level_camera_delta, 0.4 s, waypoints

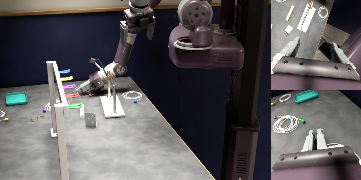R -272 614 1636, -87 48 -12, -14 0 99, 12. L 3 298 1328, -6 90 43, 89 -15 42, 94. Base. Camera 1532, 0 35 94, 100 1 0

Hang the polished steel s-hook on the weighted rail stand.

R500500523500500500501 L501500500500500500500
